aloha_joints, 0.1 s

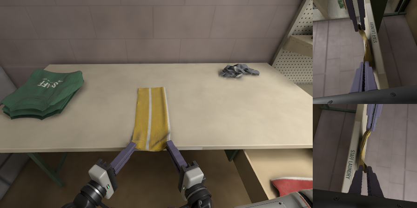R joints 52 35 -114 110 -54 -73 27, 488 -49 854, 93 36 -6, 6 1 100, 13. L joints -14 23 -24 111 32 -1 -105, 486 90 853, 87 -49 -5, -7 -1 -100, 3. Torso joints 358. Base. Head 0 40. Camera 155 0 1336, 77 0 -64, 0 -100 0
[-0.249, 0.405, -0.411, 1.933, 0.561, -0.017, -1.841, 0.02, 0.911, 0.618, -1.988, 1.924, -0.948, -1.276, 0.466, 0.10, 0.358, 0.000, 0.000, 0.000, 0.000, 0.696]

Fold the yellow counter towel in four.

[-0.249, 0.409, -0.347, 2.058, 0.577, -0.228, -1.788, 0.04, 0.965, 0.668, -1.950, 2.054, -0.811, -1.248, 0.381, 0.08, 0.358, 0.000, 0.000, 0.000, 0.000, 0.695]
